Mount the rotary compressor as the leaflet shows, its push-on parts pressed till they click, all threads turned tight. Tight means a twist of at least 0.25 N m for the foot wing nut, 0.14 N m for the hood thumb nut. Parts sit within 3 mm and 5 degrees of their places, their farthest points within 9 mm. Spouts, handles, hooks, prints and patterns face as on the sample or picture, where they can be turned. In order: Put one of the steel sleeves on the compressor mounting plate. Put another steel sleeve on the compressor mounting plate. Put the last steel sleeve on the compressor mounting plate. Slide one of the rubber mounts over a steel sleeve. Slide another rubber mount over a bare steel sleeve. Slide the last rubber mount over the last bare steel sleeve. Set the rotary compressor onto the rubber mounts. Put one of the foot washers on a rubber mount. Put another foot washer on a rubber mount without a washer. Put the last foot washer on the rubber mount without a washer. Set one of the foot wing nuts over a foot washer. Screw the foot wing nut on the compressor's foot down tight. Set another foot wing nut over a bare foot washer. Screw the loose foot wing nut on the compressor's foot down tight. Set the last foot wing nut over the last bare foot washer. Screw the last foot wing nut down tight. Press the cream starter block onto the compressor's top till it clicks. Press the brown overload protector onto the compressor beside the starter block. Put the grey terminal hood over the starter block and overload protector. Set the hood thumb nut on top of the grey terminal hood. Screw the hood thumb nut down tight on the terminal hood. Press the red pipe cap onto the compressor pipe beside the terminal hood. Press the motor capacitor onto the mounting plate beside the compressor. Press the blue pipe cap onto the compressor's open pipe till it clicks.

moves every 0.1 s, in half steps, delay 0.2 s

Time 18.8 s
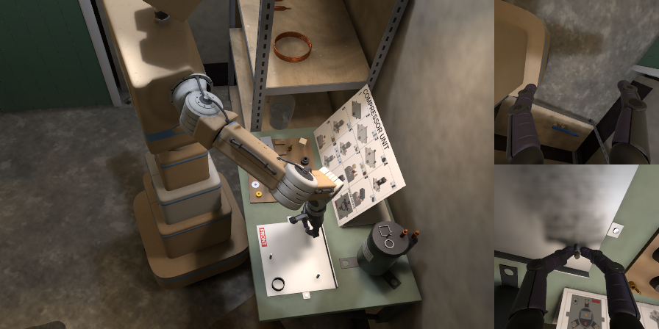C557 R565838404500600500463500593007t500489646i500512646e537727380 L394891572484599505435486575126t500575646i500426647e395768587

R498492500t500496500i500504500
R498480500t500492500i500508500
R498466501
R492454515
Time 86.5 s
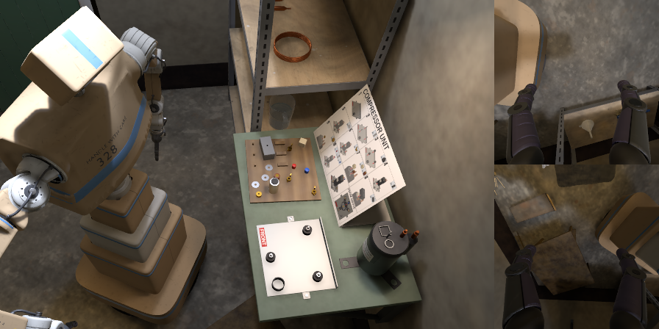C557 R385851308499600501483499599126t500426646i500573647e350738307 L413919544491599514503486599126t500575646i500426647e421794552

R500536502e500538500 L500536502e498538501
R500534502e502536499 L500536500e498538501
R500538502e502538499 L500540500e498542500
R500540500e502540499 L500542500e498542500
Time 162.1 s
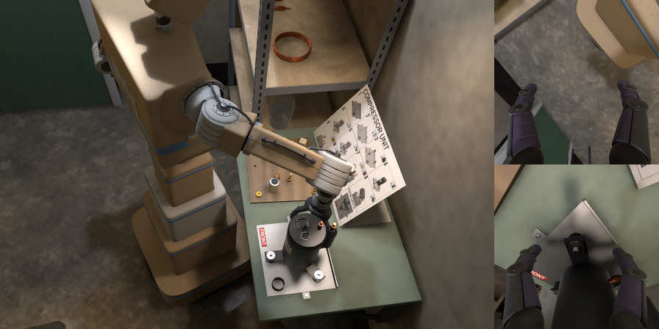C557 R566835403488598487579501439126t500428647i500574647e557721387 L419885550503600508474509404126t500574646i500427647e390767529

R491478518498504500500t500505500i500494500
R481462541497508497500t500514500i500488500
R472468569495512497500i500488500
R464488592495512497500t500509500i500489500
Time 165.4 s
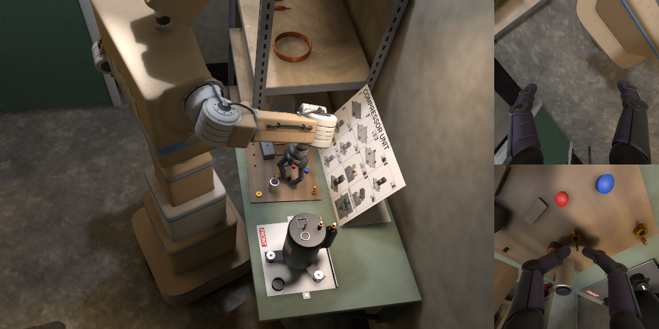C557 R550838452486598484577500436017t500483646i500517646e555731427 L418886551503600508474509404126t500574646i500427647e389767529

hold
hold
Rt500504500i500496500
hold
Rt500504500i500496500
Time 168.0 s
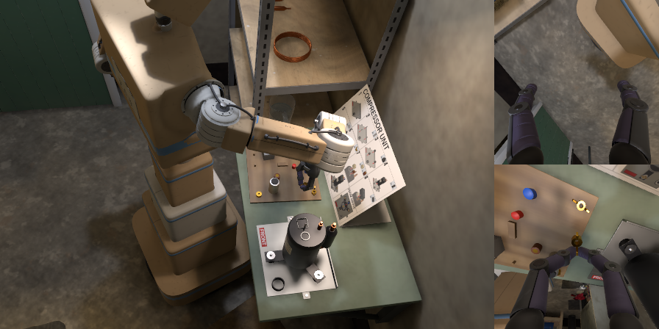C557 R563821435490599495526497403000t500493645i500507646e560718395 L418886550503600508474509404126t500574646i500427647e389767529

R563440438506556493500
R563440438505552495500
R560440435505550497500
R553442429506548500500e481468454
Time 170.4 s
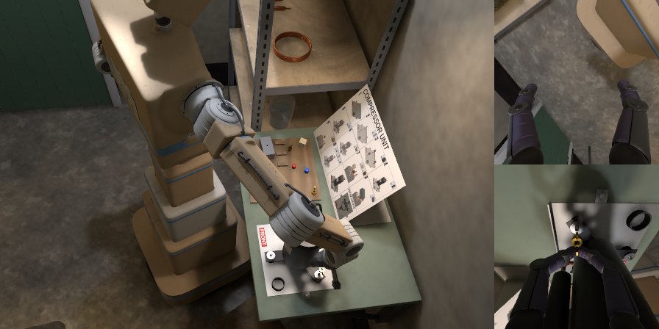C557 R570822366498598521400500491000t500493645i500507646e534711351 L419885550503600509474509404126t500574646i500427647e390767530

hold
R499496504
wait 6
R500512502497500503500
R500526502495500505500
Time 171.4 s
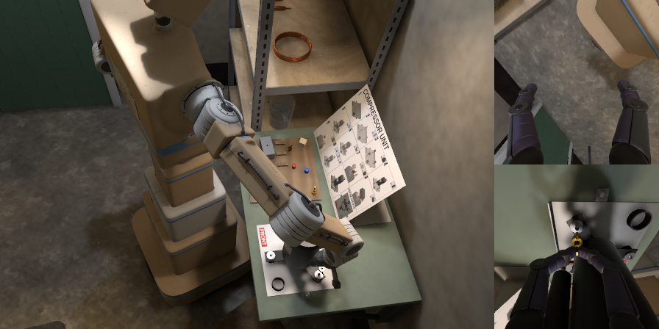C557 R570822366498598521400500490000t500493645i500507646e534711351 L419885550503600509474509404126t500574646i500427647e390767530

R500532502493500504500
R500530502493500502500
R498522501
R498512501498500501500
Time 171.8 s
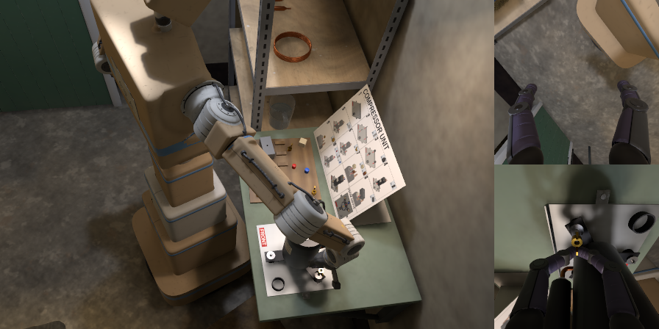C557 R571828367495598517401497491000t500493645i500507646e538716355 L419885550503600509474509404126t500574646i500427647e390767530

R498506501
R498504501
R498504501
R498504501
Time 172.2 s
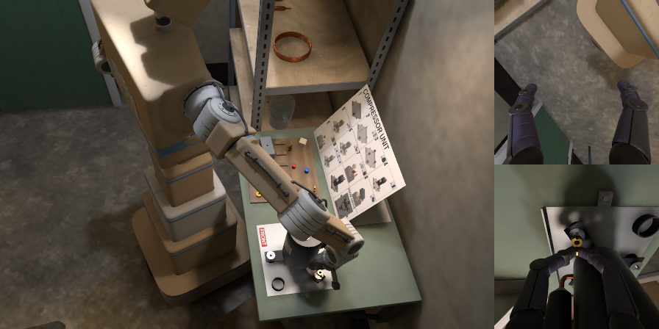C557 R570831367494599516401495491000t500493645i500507646e540718357 L419885550503600509474509404126t500574646i500427647e390767530

hold
hold
Rt500514493i500478488
R498494500t500505498i500492497
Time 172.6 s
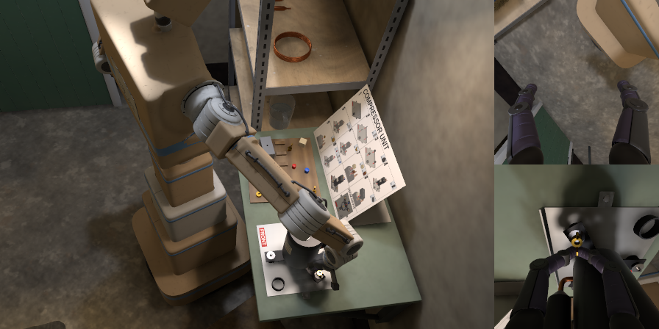C557 R570832367494599516401496491000t500494645i500507646e540718357 L418885550503600509474509404126t500574646i500427647e390767530

R498484500t500499500i500501500
R496472499500498500500t500497500i500503500
R483466494502486499500t500496499i500504499
R466468487503472497500t500483500i500517500
R455480480503466497500t500482501i500517501
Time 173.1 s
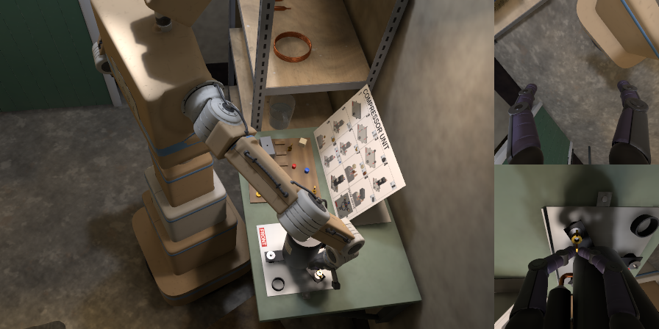C557 R569828366494598516401496486004t500490645i500510646e538715354 L419885550503600509474509404126t500574646i500427647e390767530

R452494477503464497500
R459514481505464497500i500506500
R474528487505464497500i500503500
R493532496503464497500t500499500
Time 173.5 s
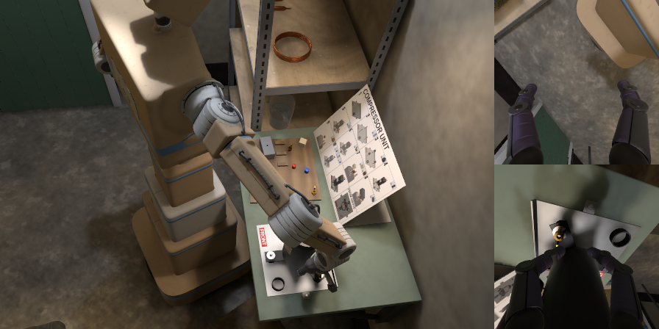C557 R560827362492598517408499461037t500473646i500526647e533712350 L418885550503600509474509404126t500574646i500427647e390767530

R507526504503464497500
R520512509503466497500e527516525
R532502510505464497500
R540496504505464497500
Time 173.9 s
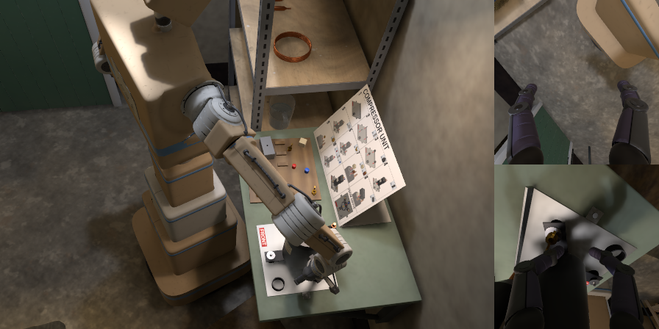C557 R561833362489598517421502439038t500473646i500528646e538717354 L419885550503600509474509404126t500574646i500427647e390767530

R543498494505464497500
R540498481503466495500t500496501
R532498471503468495500
R519498466503472497500
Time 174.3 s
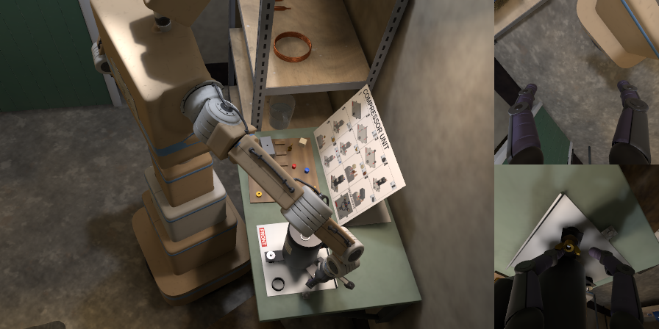C557 R569833360487598518441507420039t500472646i500528646e543720361 L418885550503600509474509404126t500574646i500427647e390767529

R505498464503480497500
R488498468500490498500t500503499
R476496473t500504499
R465496483500500500500t500505499
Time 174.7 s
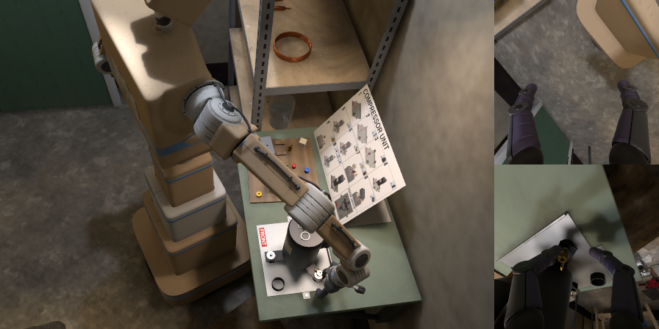C557 R571834353486597518454510412044t500468647i500528646e544724364 L419885550503600509474509404126t500574646i500427647e390767529

R462496494t500506499
R463496509t500506499
R468496521t500505499
R476496531
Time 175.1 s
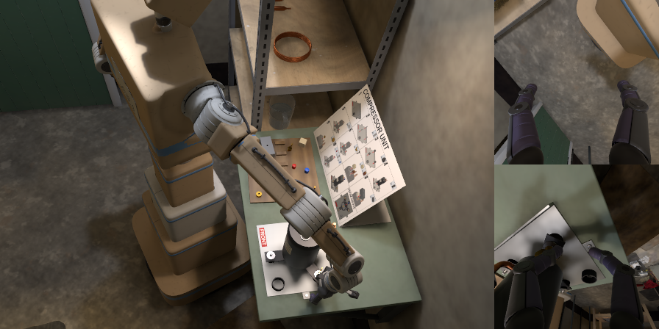C557 R565834352486597518454510412039t500472646i500528646e541721359 L419885550503600509474509404126t500574646i500427647e390767529

R489496536
R501498535t500498501
R514498533t500496501
R524498527t500495501
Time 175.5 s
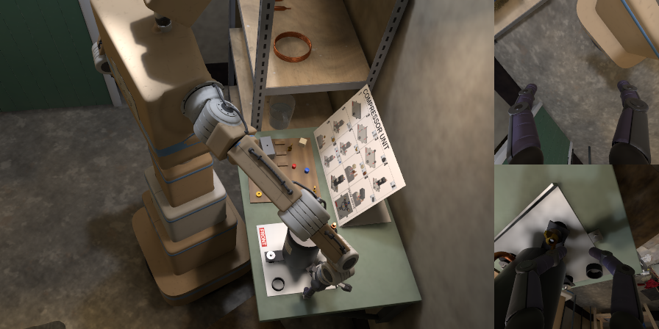C557 R563834358486597518454510412034t500477645i500528646e540718357 L418885550503600509474509404126t500574646i500427647e390767530

R532498519t500493501
R536498505t500492502
R535498490t500494501
R524498477
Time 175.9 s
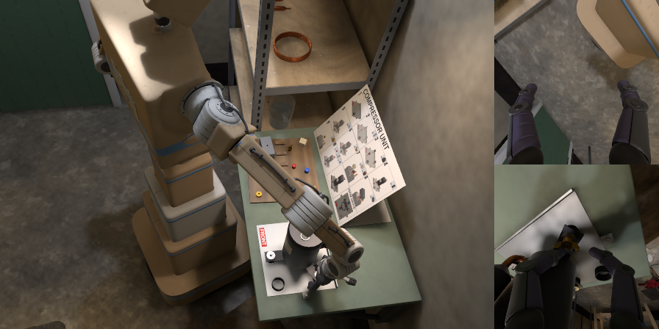C557 R569834360486597518454510412041t500471646i500528646e543721361 L418885550503600509474509404126t500574646i500427647e390767530

R514498469t500499500
R501496465t500501500
R488496468t500503500
R475496475t500505499
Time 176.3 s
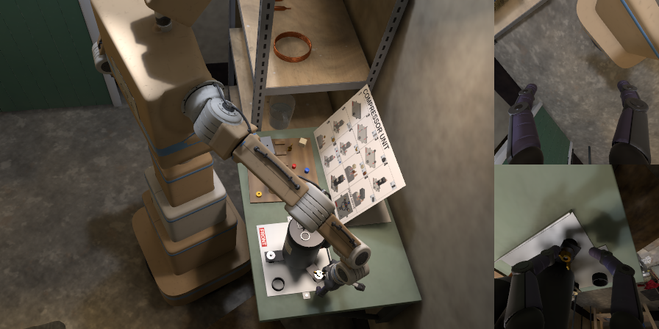C557 R572834355486597518454510412045t500466647i500528646e544725364 L419885550503600509474509404126t500574646i500427647e390767529

R467496483t500506499
R462496494t500507499
R464496505t500508499
R475496510t500507499
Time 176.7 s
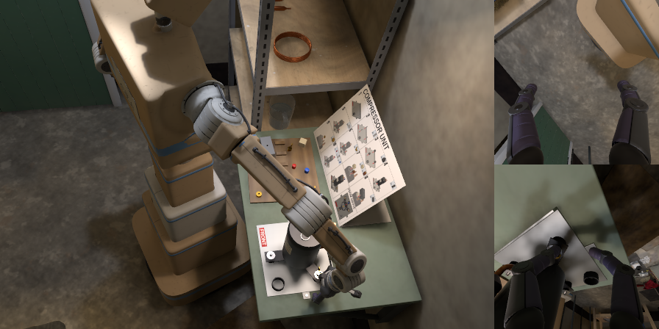C557 R567834352486597518454510412041t500470646i500528646e542722360 L419885550503600509474509404126t500574646i500427647e390767529

hold
hold
Rt500499500
R497498503t500498500
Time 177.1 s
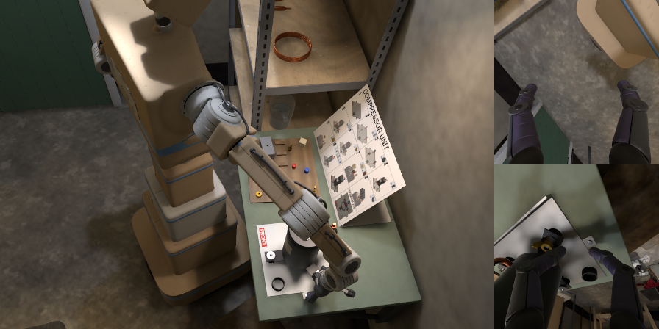C557 R565834352486597518454510412035t500476645i500528646e540721358 L419885550503600509474509404126t500574646i500427647e390767530

R489498512t500497500
R483498525
R488496532t500497501
R499496537t500496501
R512498534
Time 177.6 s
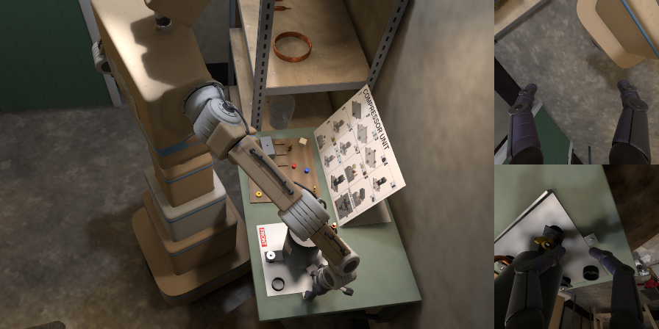C557 R563834355486597518454510412037t500475645i500528646e540719357 L419885550503600509474509404126t500574646i500427647e390767530

R524498527t500495501
R533498517t500494501
R536498505
R534498490t500496501
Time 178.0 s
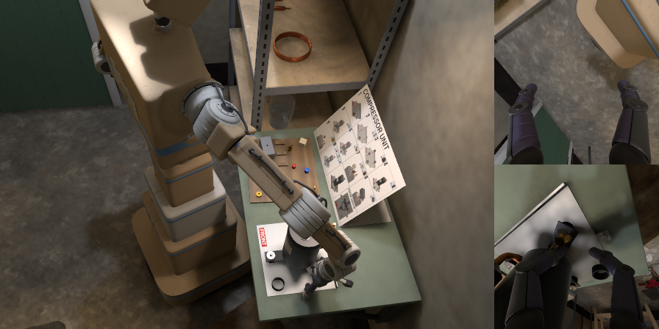C557 R566834361486597518454510412038t500473646i500528646e542720360 L418885550503600509474509404126t500574646i500427647e390767530

R524498477
R514498470
R502496468t500502500
R488496468t500503499
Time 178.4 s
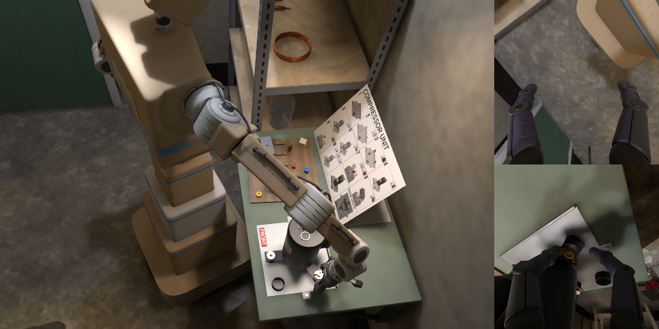C557 R572834358486597518454510412044t500467647i500528646e544724365 L419885550503600509474509404126t500574646i500427647e390767529

R476496471t500505499
R468496481t500506499
R463496493t500507499
R463496507t500507499
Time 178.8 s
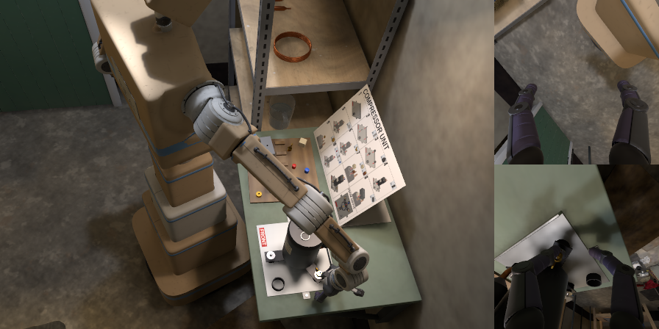C557 R569834352486597518454510412044t500467647i500528646e542724362 L419885550503600509474509404126t500574646i500427647e390767529

R466496518t500506499
R476496529
R485496535
R499498537t500499500
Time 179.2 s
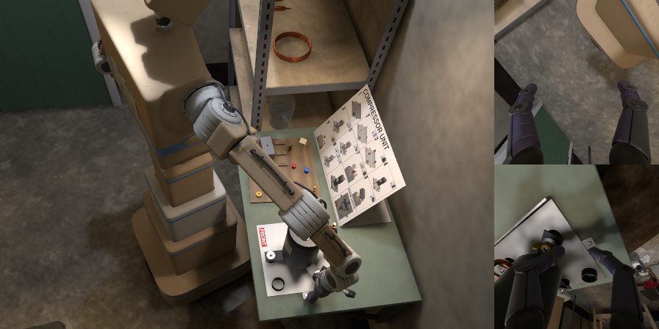C557 R564834353486597518454510412036t500475646i500528646e540720357 L419885550503600509474509404126t500574646i500427647e390767530

R511498536t500497500
R524498529t500495501
R532498521t500493501
R535498507t500492502
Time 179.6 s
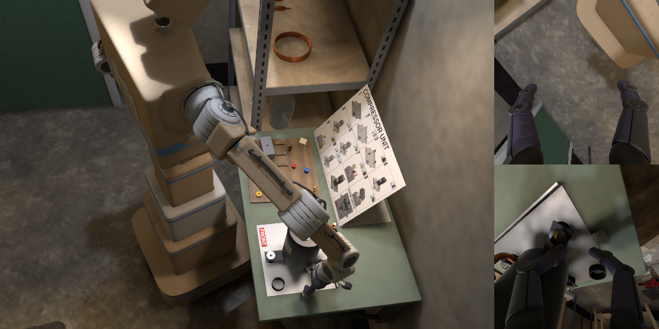C557 R565834360486597518454510412033t500478644i500528646e541720359 L418885550503600509474509404126t500574646i500427647e390767530

R537498493t500493501
R528498480t500496501
R518496471
R502496468t500501500
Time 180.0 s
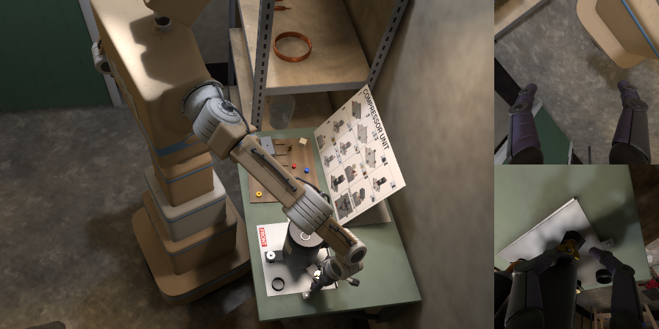C557 R571835360486597518454510412042t500469646i500528646e544724364 L419885550503600509474509404126t500574646i500427647e390767529

R490496466
R476496471t500505499
R470496480t500506499
R463498493t500507499
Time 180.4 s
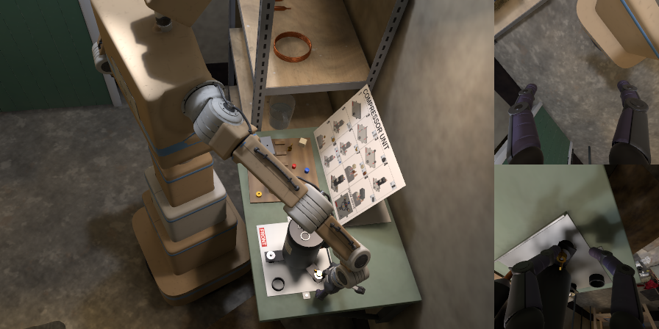C557 R571835353486597518454510412045t500466647i500528646e543725363 L419885550503600509474509404126t500574646i500427647e390767529

R462498503t500507499
R465496516t500506499
R474496528t500504499
R485494535t500501500
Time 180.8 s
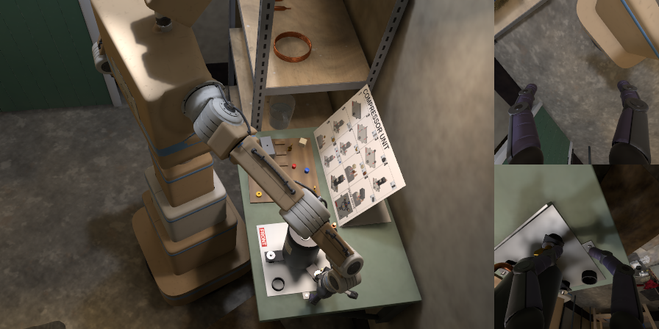C557 R565835352486597518454510412039t500472646i500528646e540721358 L419885550503600509474509404126t500574646i500427647e390767529

R496494538
R513494536t500497501
R525494533t500495501
R529494522t500494501
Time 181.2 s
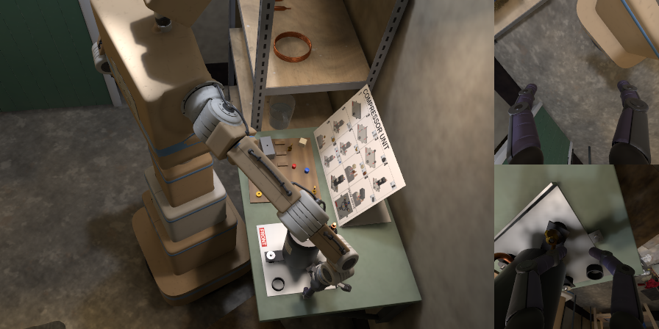C557 R563834358486597518454510412034t500477645i500528646e540719358 L418885550503600509474509404126t500574646i500427647e390767530

R529496509t500492501
R527496499t500492501
R525496492t500492501
R520498493t500492502
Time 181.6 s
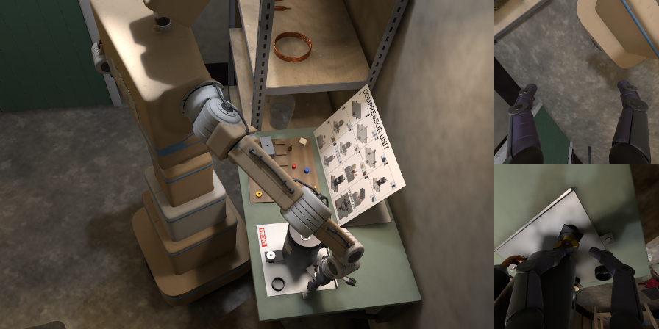C557 R567834361485597518454510412036t500475645i500528646e543721361 L418885550503600509474509404126t500574646i500427647e390767529

hold
hold
hold
hold
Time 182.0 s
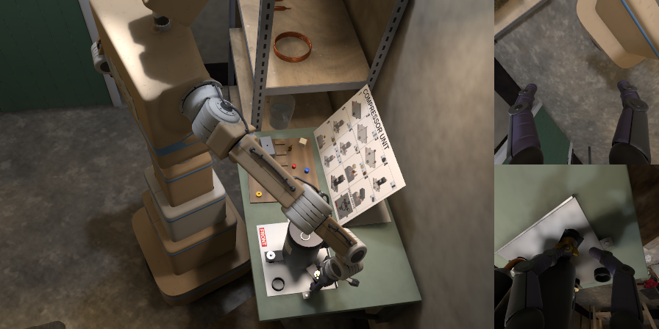C557 R568834360485597518455510411040t500471646i500528646e543722362 L418886550503600508474509404126t500574646i500427647e389767529

hold
hold
R515498506499490504500t500504499i500494499
R517500513498474508500t500519494i500475491
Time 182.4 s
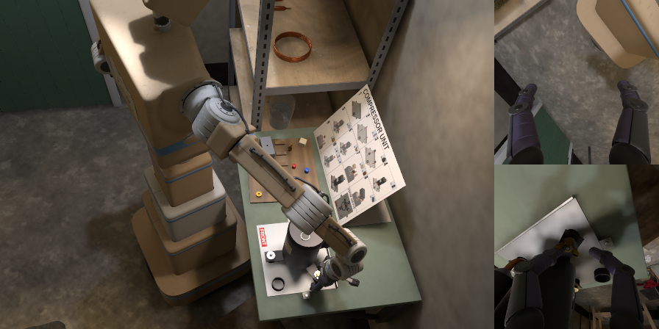C557 R568834360485597518455510411041t500470647i500528646e543722362 L418886550503600508474509404126t500574646i500427647e390767529

R516500517499468512500t500533486i500457478
R513498516499468512500t500537480i500454469
R510496511500482506500t500494503i500513505
Rt500489505i500514505
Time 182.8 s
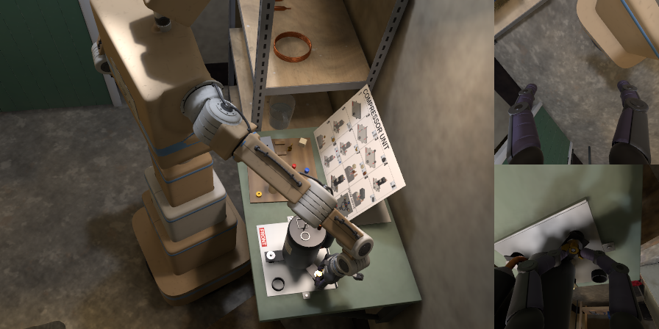C557 R570834362474596513475507403012t500485642i500513643e549727372 L419885550503600509474509404126t500574646i500427647e390767529

Rt500482507i500516505
R501500502500500500500t500486504i500508502
Rt500498500i500499500
Rt500503499i500496499
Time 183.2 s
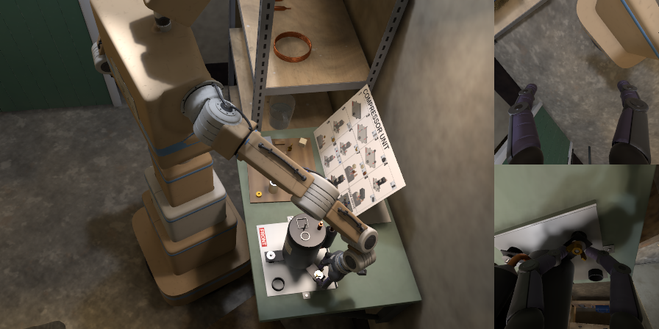C557 R571834363473595513477507403036t500474647i500527648e550728374 L419885550503600509474509404126t500574646i500427647e390767529

R496496501
Rt500503499
Rt500506499i500494499
Rt500506500i500494500
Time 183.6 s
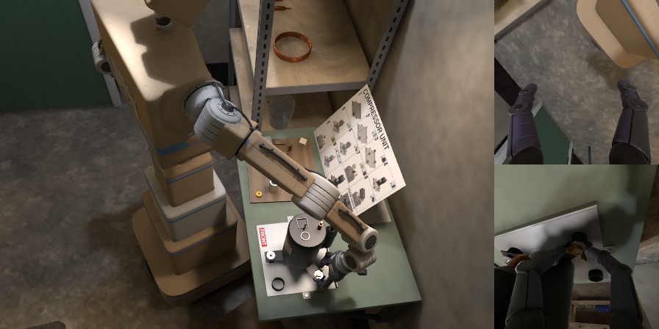C557 R571834363473595513477507403032t500475647i500524647e549728374 L419885550503600509474509404126t500574646i500427647e390767529

Rt500505500i500495500
Rt500505500i500495500
Rt500505500i500495500
Rt500503500i500495500
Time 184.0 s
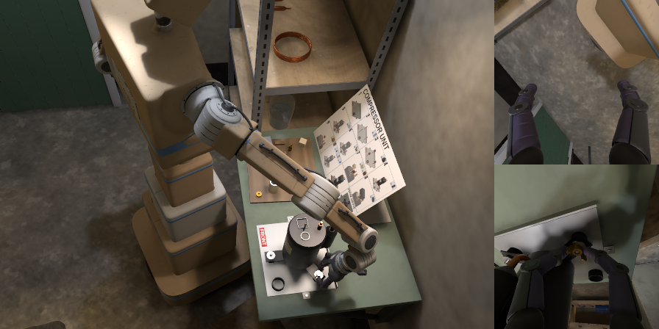C557 R571834363473595513477507403020t500481646i500518647e549728374 L419885550503600509474509404126t500574646i500427647e390767529

Rt500505498i500492497
Rt500515493i500478489
Rt500524487i500465480
Rt500526486i500462476
R500496502498508500500i500462476
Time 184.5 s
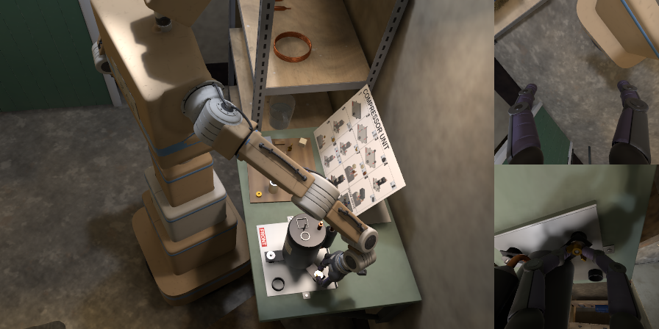C557 R571834363473595513477507403014t500485646i500515647e549728374 L419885550503600509474509404126t500574646i500427647e390767529

R500494502497520497500
R498494501497532497500
R498494501499536498500i500461476
R498494501497538497500
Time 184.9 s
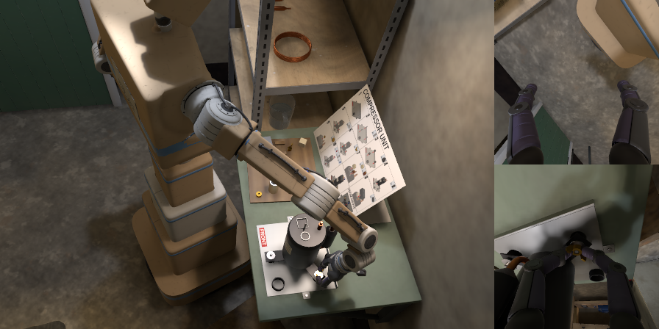C557 R571834363475596513469505405013t500486645i500515647e549726372 L419885550503600509474509404126t500574646i500427647e390767529

R500496502497538497500
R500496502497538497500
R500496502499538498500
R500496500499538498500i500464478
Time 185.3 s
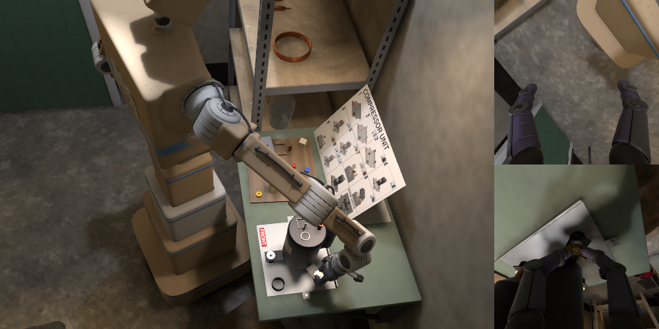C557 R571834363480597515447502415011t500486645i500514645e546725367 L418885550503600509474509404126t500574646i500427647e390767529

R500496500496538499500
R500496502496538499500
R500496500498538500500
R500496500500532500500
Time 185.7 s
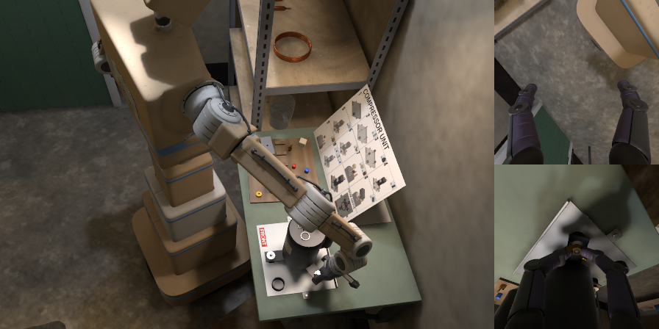C557 R571834363485598516426500433011t500486645i500514645e544723363 L418885550503600509474509404126t500574646i500427647e390767529

hold
hold
R500496502500506500500
hold
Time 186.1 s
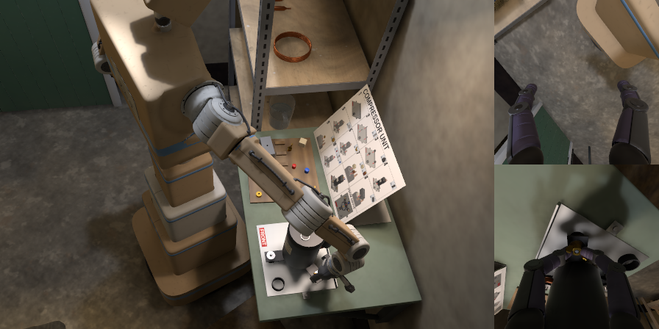C557 R571834363487598517419500442011t500486645i500513645e543723362 L418885550503600509474509404126t500574646i500427647e390767529

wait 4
R500494500t500513494i500480491
Rt500499500i500499500
R500492502t500498500i500502500
R500490502t500496500i500504500
R500484502
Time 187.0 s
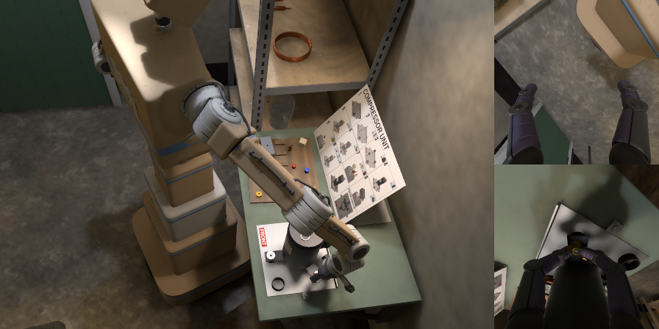C557 R571834363487598518418500443015t500484646i500516646e543723362 L419885550503600509474509404126t500574646i500427647e390767529

R496476501
R496472501
R498474501
R498484501
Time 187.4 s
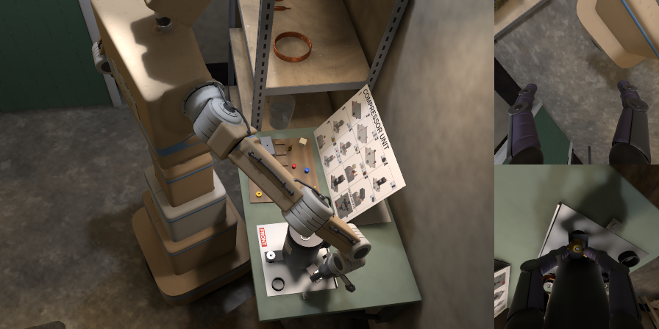C557 R571830363488598518417500444021t500481646i500519646e542720359 L419885550503600509474509404126t500574646i500427647e390767530

Rt500499500
Ri500501500
Rt500498501i500502501
hold
hold
